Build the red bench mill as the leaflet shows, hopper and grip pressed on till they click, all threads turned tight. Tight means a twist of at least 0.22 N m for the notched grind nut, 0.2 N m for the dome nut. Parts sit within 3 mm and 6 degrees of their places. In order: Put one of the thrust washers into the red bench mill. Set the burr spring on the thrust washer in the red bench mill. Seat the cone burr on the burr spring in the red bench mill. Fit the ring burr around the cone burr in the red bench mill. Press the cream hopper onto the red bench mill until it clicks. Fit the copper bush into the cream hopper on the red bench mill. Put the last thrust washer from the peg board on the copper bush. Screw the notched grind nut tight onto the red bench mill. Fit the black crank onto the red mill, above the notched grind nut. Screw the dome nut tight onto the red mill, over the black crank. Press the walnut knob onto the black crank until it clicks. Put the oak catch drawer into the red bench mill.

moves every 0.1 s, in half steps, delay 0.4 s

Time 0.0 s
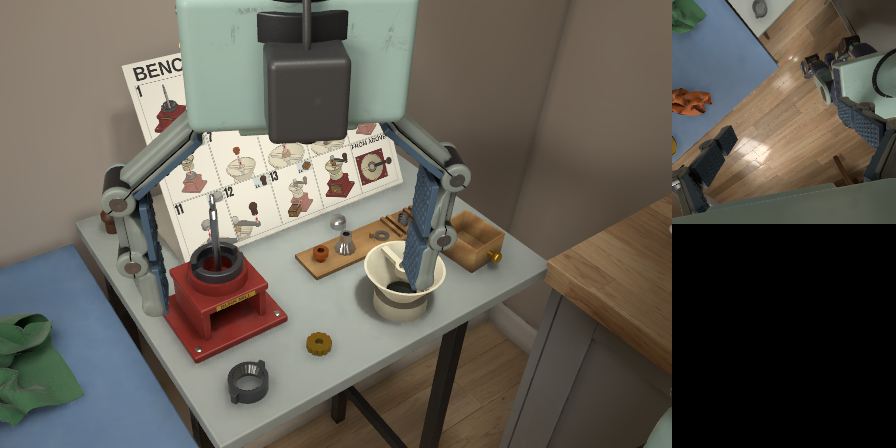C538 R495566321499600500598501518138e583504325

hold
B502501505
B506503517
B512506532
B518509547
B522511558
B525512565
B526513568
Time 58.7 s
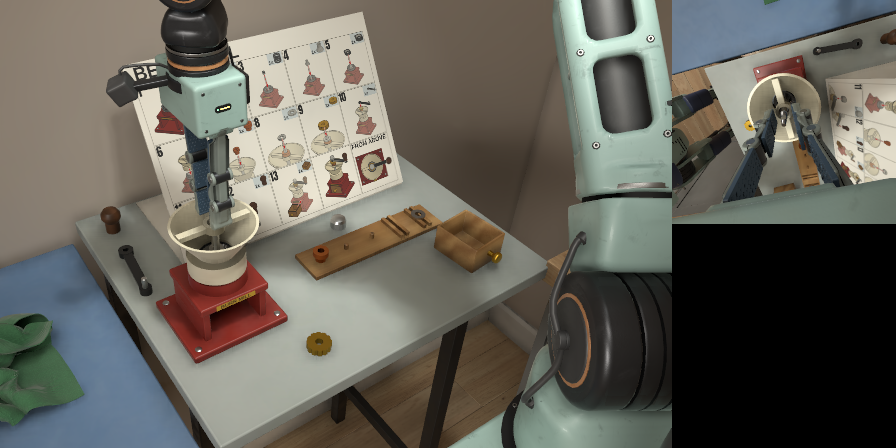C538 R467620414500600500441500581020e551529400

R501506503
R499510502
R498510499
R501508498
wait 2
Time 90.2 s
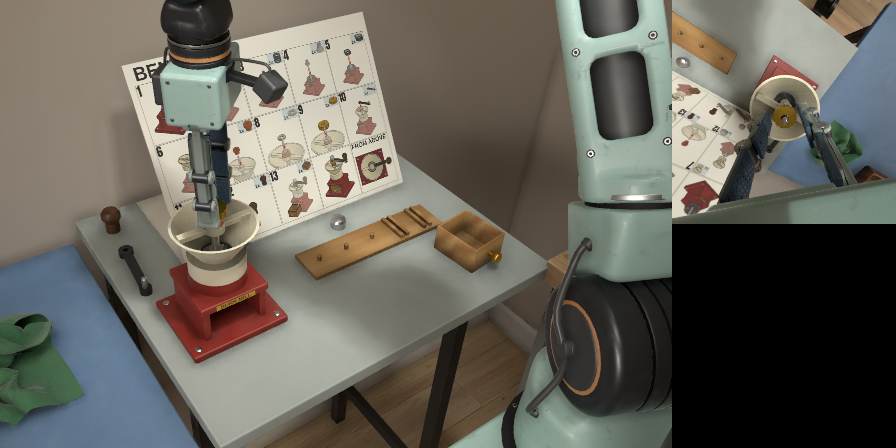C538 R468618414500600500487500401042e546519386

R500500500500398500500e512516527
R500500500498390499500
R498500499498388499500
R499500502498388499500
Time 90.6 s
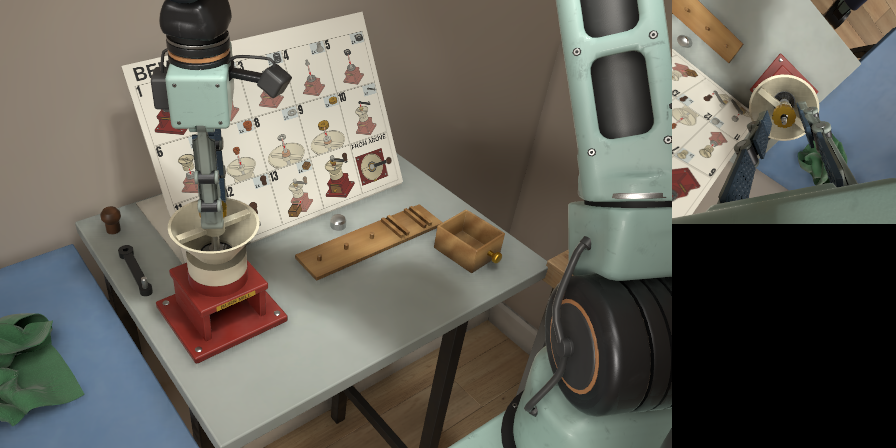C538 R467618414500600500513500401042e547520388

R500500500500388500500
R500500500499388502500
R500500500498386499500
R500502500498388499500
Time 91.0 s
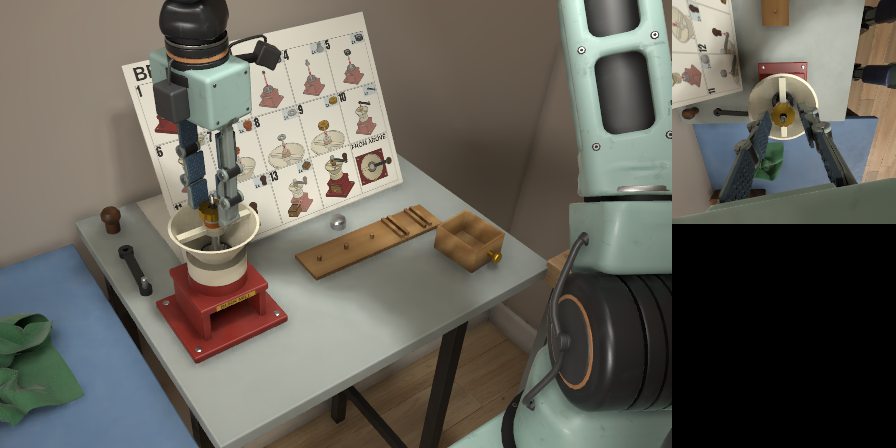C538 R467618414500600500582500443042e550525395

R498502499498388499500
R500500500500388500500
R500500500500388500500
R500500500500388500500
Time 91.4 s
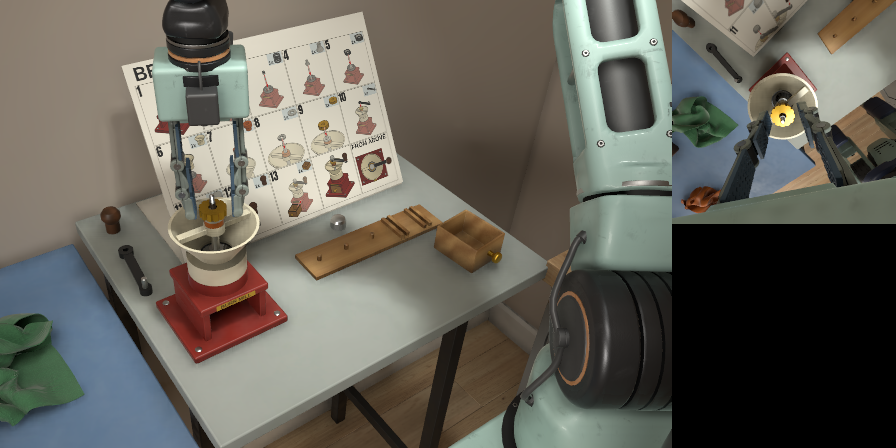C538 R467618414500600500597500526042e553532403

R500500500500388500500e500544532
R500500500498388499500
R498502499499388497500
R498500499500386500500e495540522
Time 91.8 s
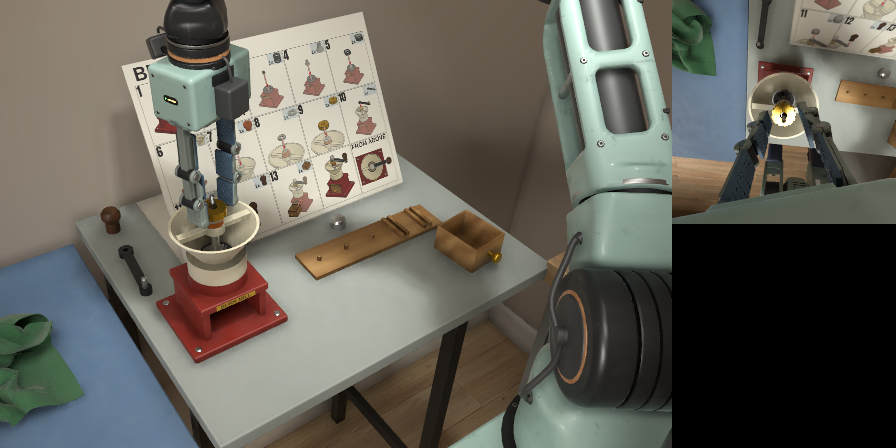C538 R468618414500600500544500590042e555540410

R498500499500388500500
R501500503500388500500e496538518
R500500500500394500500e498512506
R500500500500412500500
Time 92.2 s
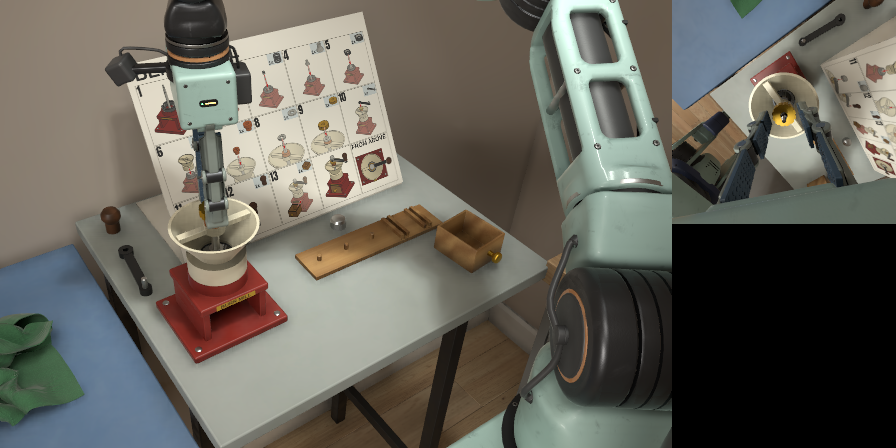C538 R467618414500600500461500592042e555549417

R501500498500436500500
R500502500500468500500
R500500500500490500500
hold
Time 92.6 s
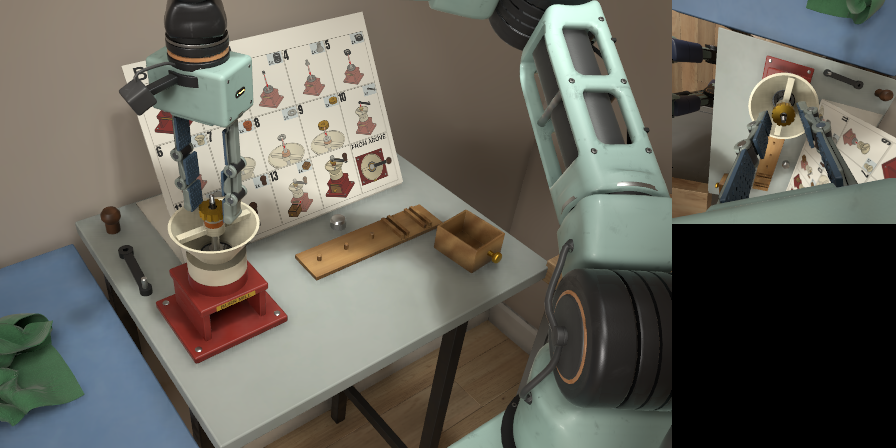C538 R467618414500600500406500534042e555555420

R500500500
R499500502500500500481
hold
hold
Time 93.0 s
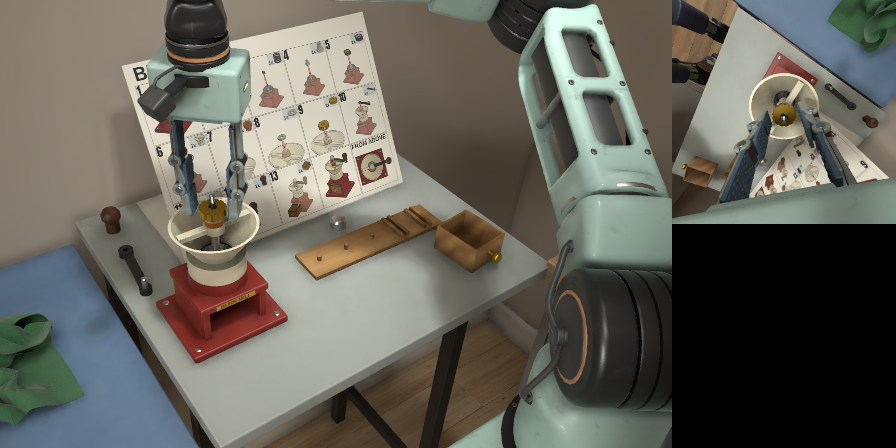C538 R467618414500600500401500513042e555557420

hold
hold
hold
R500500500500504500500
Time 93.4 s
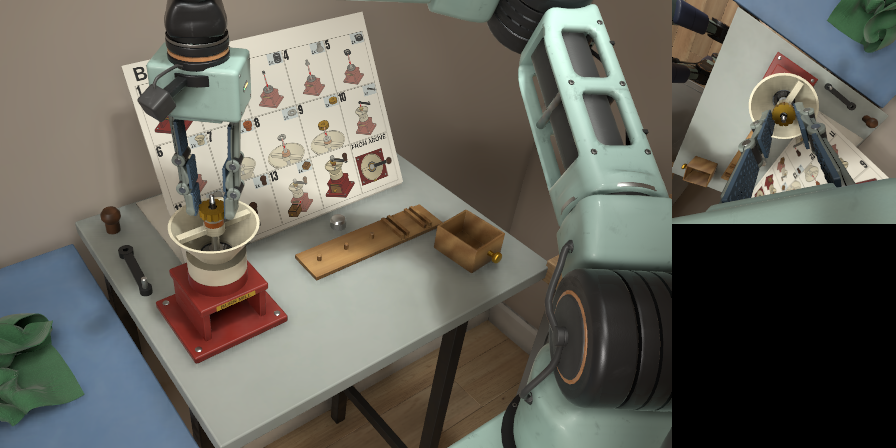C538 R467618414500600500401500513032e555557420

R500502500500524500500
R500502500500550500500
R500502500500578500500
R500502500500600500500
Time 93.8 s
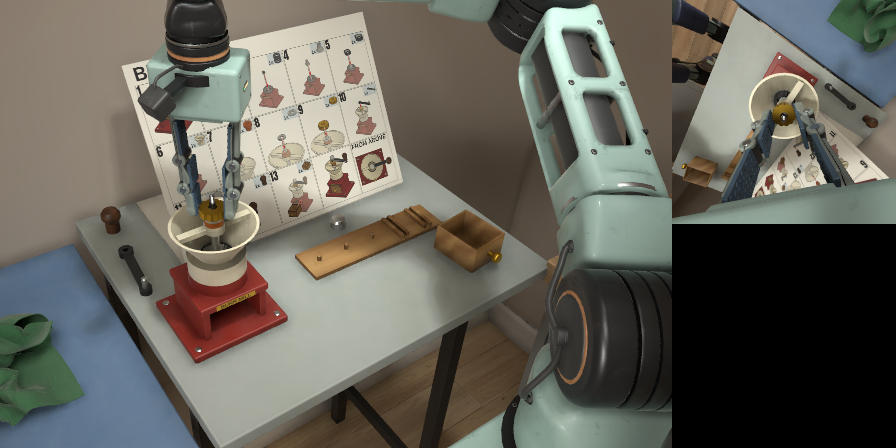C538 R467618414500600500401500513032e555557420

R500502500500610500500e500464481
R500502500501612498500
R500502500501612498500
R500502500502614501500e498462474
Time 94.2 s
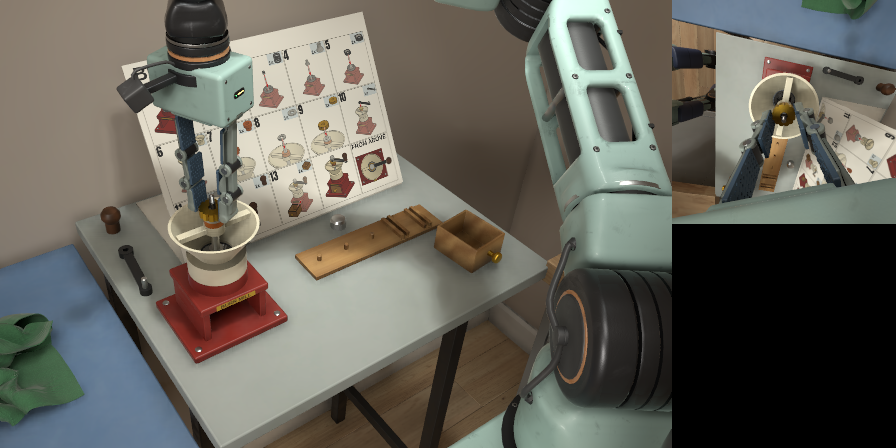C538 R467618414500600500417500556032e555553418

R500502500503612499500
R500502500501612498500
R500502500502612501500
R502502501503612499500
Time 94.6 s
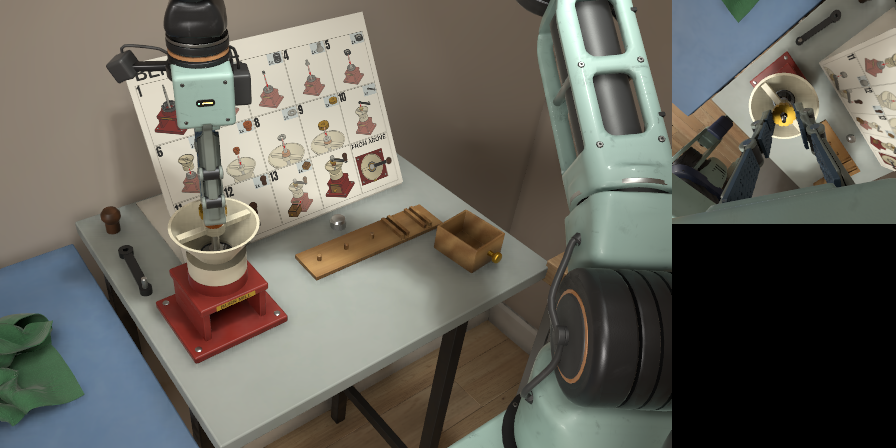C538 R467618414500600500488500599032e555544413

R502502501501612498500
R502504501501614498500
R502504501503612499500
R503504499503612499500
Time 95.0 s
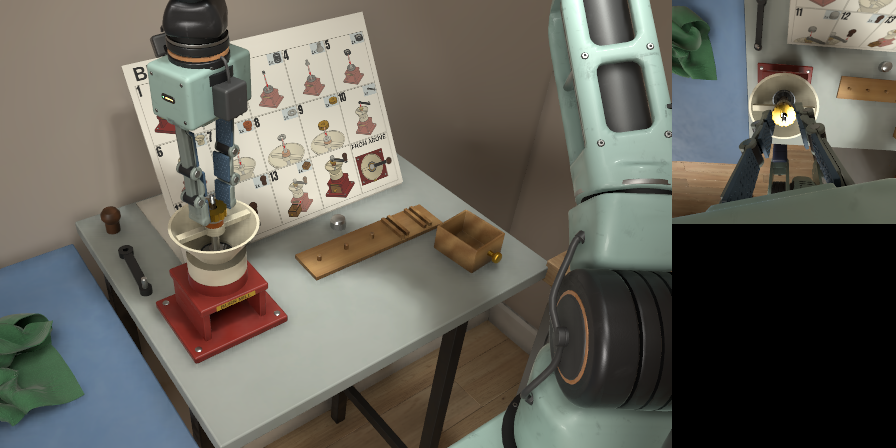C538 R467618414500600500567500574032e554535407

R503504499501612498500
R503504499501612498500
R503504499501612498500e489490482
R503504499501612498500
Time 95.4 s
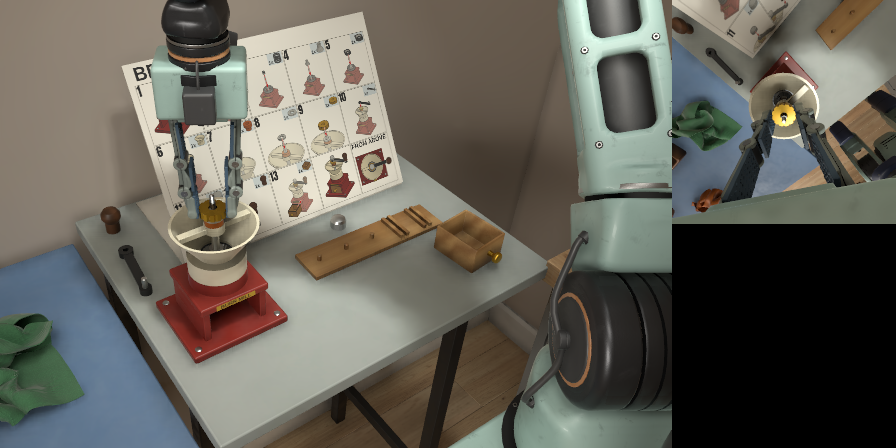C538 R467618414499600500600501498032e551527399

R504504499501612498500
R504504499501608498500e489492488
R504504499501588498500
R504504499501562498500
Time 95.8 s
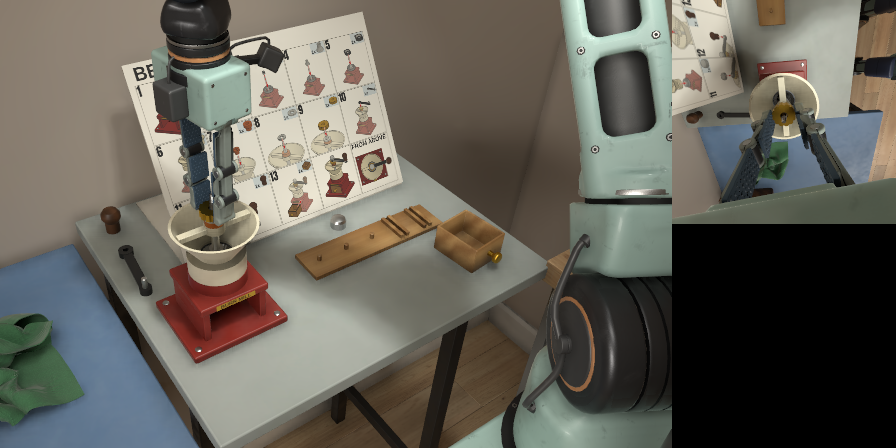C538 R467618414499600500564501423032e549522392

R504504499499534497500
hold
hold
R504504499499498497510
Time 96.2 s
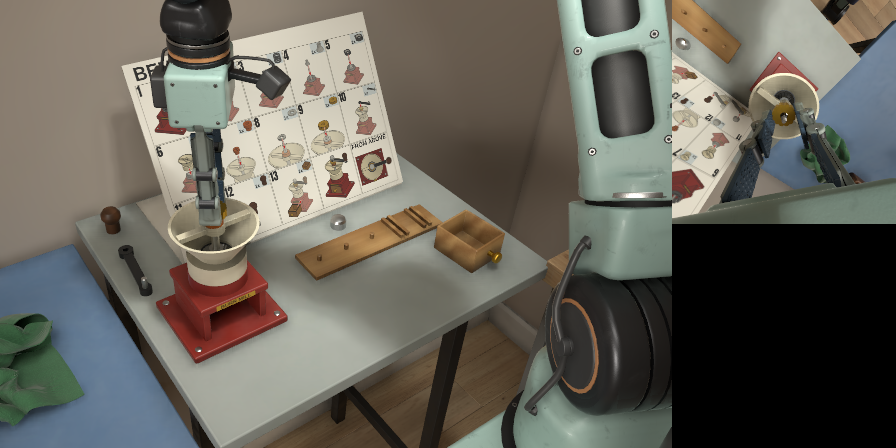C538 R467618414499600500496500400032e547520388

hold
hold
hold
R498500499500496500500
